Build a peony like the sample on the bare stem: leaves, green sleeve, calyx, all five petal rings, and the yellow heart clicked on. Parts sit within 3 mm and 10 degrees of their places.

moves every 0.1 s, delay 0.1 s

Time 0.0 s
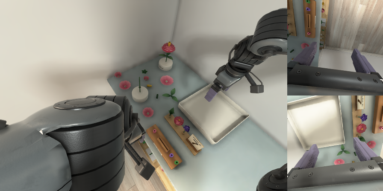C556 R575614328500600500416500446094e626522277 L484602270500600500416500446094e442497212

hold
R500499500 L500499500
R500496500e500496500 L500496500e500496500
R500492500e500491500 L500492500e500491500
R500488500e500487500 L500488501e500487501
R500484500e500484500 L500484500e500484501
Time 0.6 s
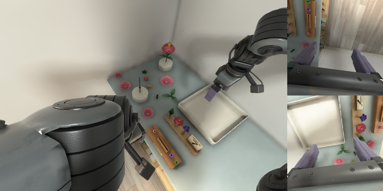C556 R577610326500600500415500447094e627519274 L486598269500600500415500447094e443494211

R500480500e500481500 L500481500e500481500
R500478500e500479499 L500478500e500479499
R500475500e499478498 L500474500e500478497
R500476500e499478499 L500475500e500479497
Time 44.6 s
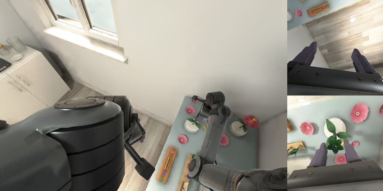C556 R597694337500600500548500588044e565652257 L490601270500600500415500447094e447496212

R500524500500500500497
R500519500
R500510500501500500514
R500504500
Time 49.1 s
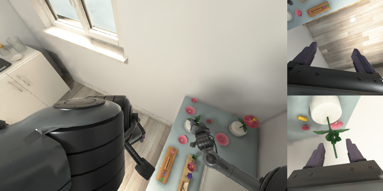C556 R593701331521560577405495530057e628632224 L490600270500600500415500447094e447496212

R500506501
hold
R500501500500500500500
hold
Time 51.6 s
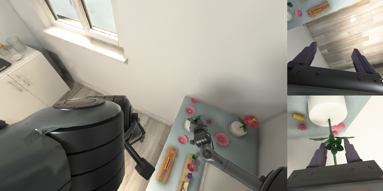C556 R595708337522559578404500527047e625635230 L490600270500600500415500447094e447496212

hold
Re507495509
R499500500e515489522
Re518485529
Re516484531
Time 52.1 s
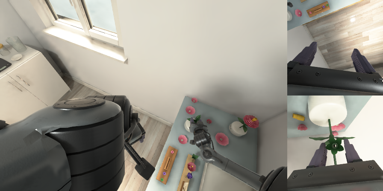C556 R595708337522559578404500527047e628633234 L490601270500600500415500447094e447496212

Re514484531
Re511485531
Re509485531
Re507485530
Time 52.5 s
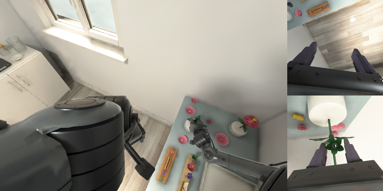C556 R595708337522559578404500527047e634626248 L490601270500600500415500447094e447496212

Re504486529
Re502486528
Re501487526
R499495495
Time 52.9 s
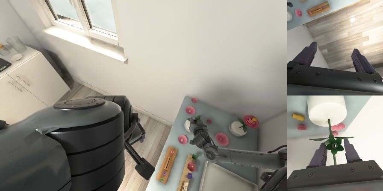C556 R595708337522559578404500527047e636620261 L490601270500600500415500447094e447496212

R497489487e504492506
R496487486501502502500
R498486493503504504500
R499489497506507506500
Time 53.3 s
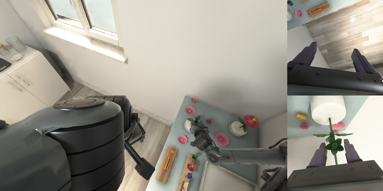C556 R592704335521558578404499527047e636617267 L488601270500600500416500446094e446496212

R500491499508511509500
R500492499508513511500
R501492499508513512500e493511495
R501493499507513512500e494508498
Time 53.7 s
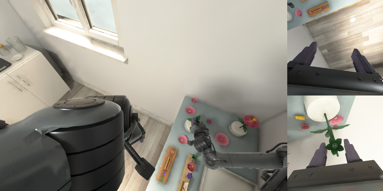C556 R591700334526553580410483540047e634621264 L488601270500600500416500446094e446496212

R501493499505513512500
R501493499504513512500
R501493498503513512500
R500494498502513513500
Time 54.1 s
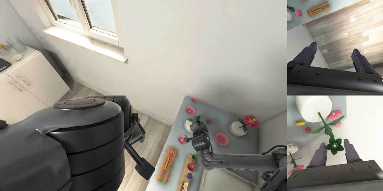C556 R594697331533552579426463556047e634624260 L490601270500600500415500447094e447496212

R500494498502513513500
R501494499501513513500
R500495498500512514500
R500494498499512514500
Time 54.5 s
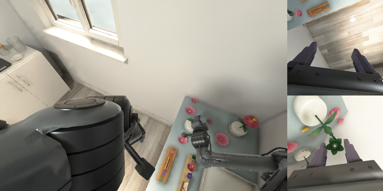C556 R594694331537557573447448568047e633625258 L490601270500600500415500447094e447496212

R500494498498512515500
R499495499498511515500
R499495499497510515500
R498496499496509516500e510498455
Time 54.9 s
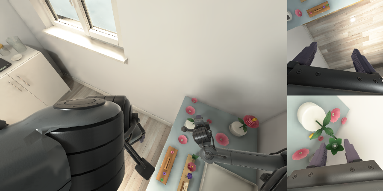C556 R594691330536567565473441576047e637620257 L490601270500600500415500447094e447496212

R499496500496509516500e495515435
R501495501496508515500e475531427
R502496502496507515500e455540433
R503497503496507514500e437545447
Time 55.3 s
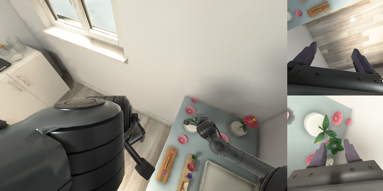C556 R594690330527578556498442582047e635626232 L490601270500600500415500447094e447496212

R502498503496506513500e419548465
R501499502495505513500e407545485
R501500502495504513500
R501500503495504512500e407527530
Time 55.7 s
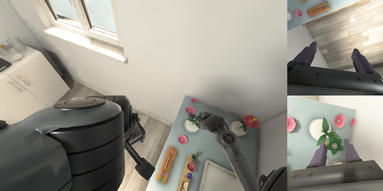C556 R593688333514586549517449584047e600646219 L488601270500600500416500446094e446496212

R501501502495504512500e417516549
R502501502495503510500
R501501502495502509500
R501500502495502509500
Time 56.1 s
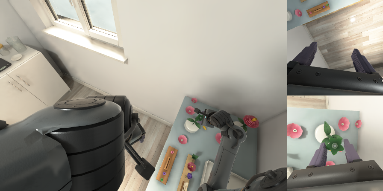C556 R596688332501591543532459586047e563654235 L490601270500600500415500447094e447496212

R500500503495503510500
R501500503493503512500e465471564
R503500503492502514500
R503498505492502515500
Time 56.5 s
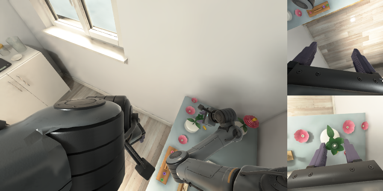C556 R595689333487593536541472587047e540643265 L490601270500600500415500447094e447496212

R504498504491502515500
R503499504491502515500
R503501505493501513500
R503506505496500507500e513503504
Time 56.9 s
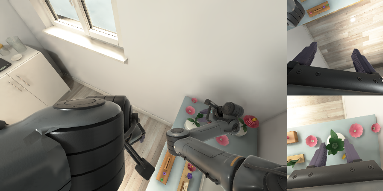C556 R595689335465590525547494588047e541634284 L490601270500600500415500447094e447496212

R503510503
R502508500
hold
hold
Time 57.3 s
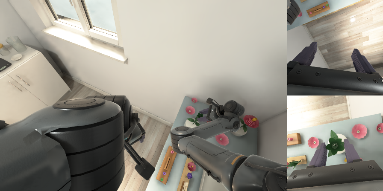C556 R594692338459589521546500589047e544636286 L488601270500600500416500446094e446496212

R500500500
hold
R500501501
R501503501
R501504501
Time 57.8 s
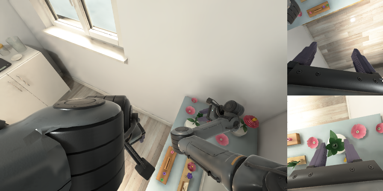C556 R596692337460589522547500588047e546636285 L490601270500600500415500447094e447496212

R500505500
R500506500
R500508500
R500513500
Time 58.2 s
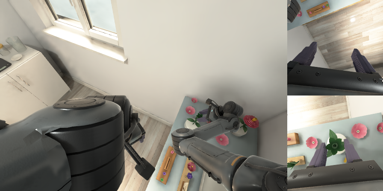C556 R597695337460589522547500588047e547637283 L490601270500600500415500447094e447496212

R500518500
R500519500
R500517500
R500512500
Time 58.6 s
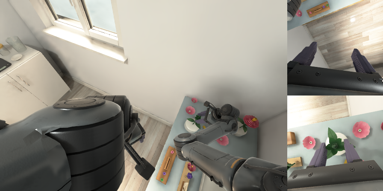C556 R597702337460589522547500588047e550641279 L490600270500600500415500447094e447496212

R500507501
hold
hold
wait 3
R501499501
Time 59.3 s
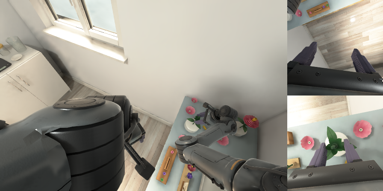C556 R596705337460589522547500588047e551642277 L490601270500600500415500447094e447496212

hold
hold
R500499501500501500510
hold
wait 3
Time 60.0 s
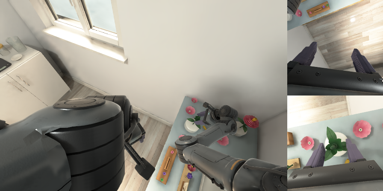C556 R597705337460589522548500588057e551642277 L490600270500600500415500447094e447496212

hold
hold
hold
R500501499
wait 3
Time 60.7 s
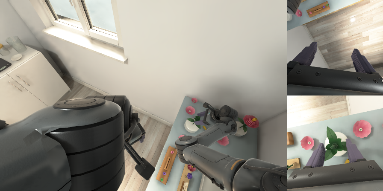C556 R597705337460589522548500588057e551642277 L490601270500600500415500447094e447496212

R505490498
R509479495
R511470495499501498500e492487517
R512469493496503495500e493490512
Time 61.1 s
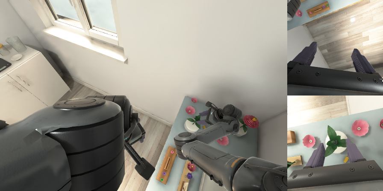C556 R599699336460589522548500588057e550640280 L490600270500600500415500447094e447496212

R515481493495504493500
R518498492495505493500
R526516488494505493500
R534528485494505493500
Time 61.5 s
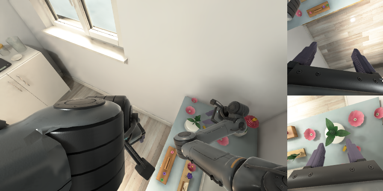C556 R606693332471594518554501584057e550640281 L490601270500600500415500447094e447496212

R539534483495505493500
R539536482495505492537
R539536482495505492500
R540536483495505493500
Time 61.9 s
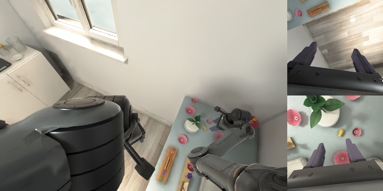C556 R623709324483598511560502580057e566649266 L490601270500600500415500447094e447496212

R539536484496505493500
R535535485496505492500
R524531489495505492500e538497475
R512525495495505493500
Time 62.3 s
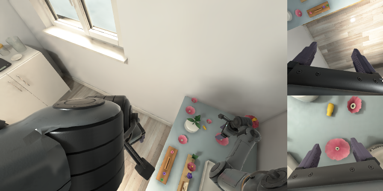C556 R639724317495600503566501575088e586652252 L490601270500600500415500447094e447496212

R504514498
R500505499500501498500
hold
hold
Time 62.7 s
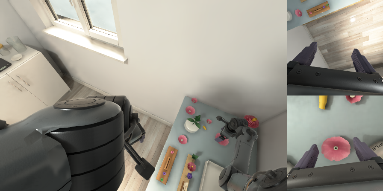C556 R641730316500600500569500572094e594651247 L490601270500600500415500447094e447496212

hold
hold
R499505499
R498511498
R498515498
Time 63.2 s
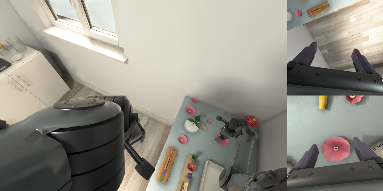C556 R641731316500600500569500572094e594651247 L490601270500600500415500447094e447496212

R500514499
R504508497
R507503494
R509500492
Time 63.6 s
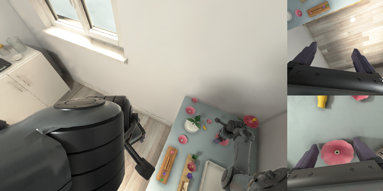C556 R641736315500600500569500572094e596651246 L490601270500600500415500447094e447496212

R509500492
R508500493
R507500494
hold
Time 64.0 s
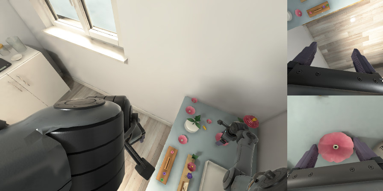C556 R645736312500600500569500572094e597650245 L490601270500600500415500447094e447496212

R501500499
R500500500500500500497
R500500500500500500496
hold
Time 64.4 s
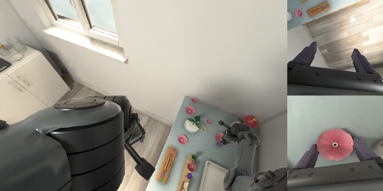C556 R646736311500600500569500572094e597650245 L490601270500600500415500447094e447496212

R500500500500500500497
hold
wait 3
R499489501
R496477502
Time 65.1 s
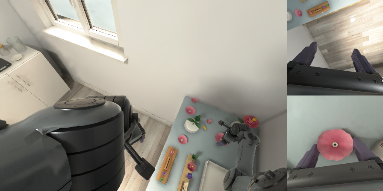C556 R646736311500600500569500572090e597650245 L490601270500600500415500447094e447496212

R487467506
R477461511
R471460515
R469461517
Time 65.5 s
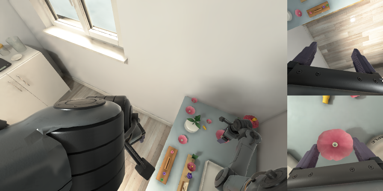C556 R640722314500600501569499572090e588652246 L490601270500600500415500447094e447496212

R467461516e469501519
R467461517
R468462517
R467462517
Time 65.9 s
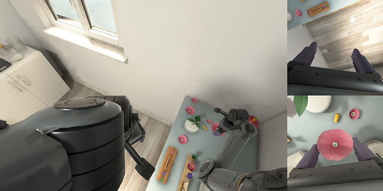C556 R626705321501600501569499572090e574653253 L490601270500600500415500447094e447496212

R466463518
R465466519
R461477520
R460489521e489497507
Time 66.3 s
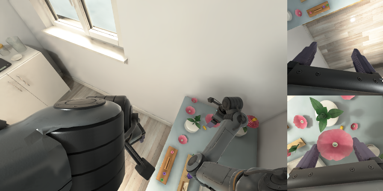C556 R611689329500600501569499572090e563651260 L490601270500600500415500447094e447496212

R468500516e497499501
R478505511e504502495
R490506504e504502495
Re501501499
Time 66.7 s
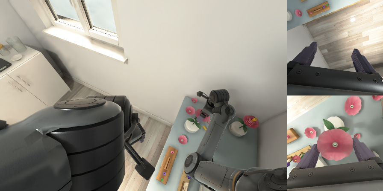C556 R597687336501600500569500572090e561651260 L490601270500600500415500447094e447496212

hold
hold
R500501501
R500504501
R500505500
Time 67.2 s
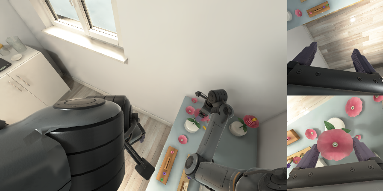C556 R597688337500600500569500572090e561651259 L490600270500600500415500447094e447496212

R500506500
R500509500
R501513500
R500517500
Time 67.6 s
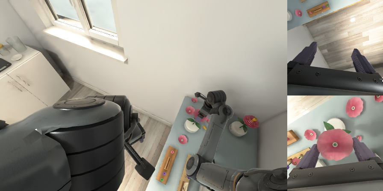C556 R597691337500600500569500572090e563652258 L490600270500600500415500447094e447496212

R500520500
R500516499
R500510500500500500504
hold
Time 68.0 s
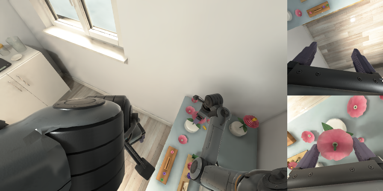C556 R597698336500600500569500572090e567652255 L490600270500600500415500447094e447496212

R500501500
hold
hold
hold
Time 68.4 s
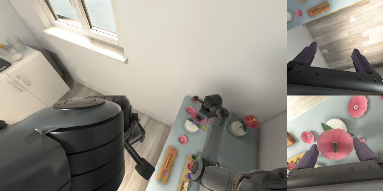C556 R597699337500600500569500572094e567653255 L490600270500600500415500447094e447496212

R494500506
R488500511
R485498515
R485496515
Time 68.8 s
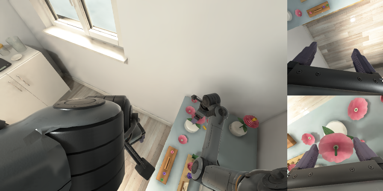C556 R592700341500600500568500573094e566653258 L488601270500600500416500446094e446496212

R489488511500502500500
R494480506500504500500
R499477506500504501500
R503481508500504500495
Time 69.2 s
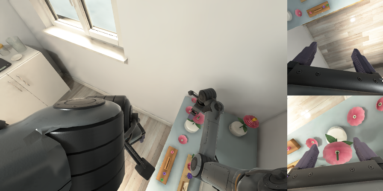C556 R589694344500600500571500570094e567651260 L490601270500600500415500447094e447496212

R508494517500505500500e513497512
R512508526499505500500
R516518535500505500500
R517523540501505500500
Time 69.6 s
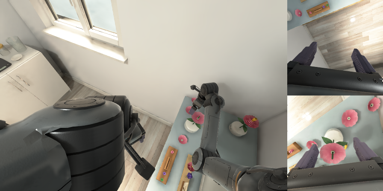C556 R593692351500600499576501565094e571650267 L490601270500600500415500447094e447496212

R516532535501505500500
R512541528501505500500
R507548516501505500500
R503549507501505500500
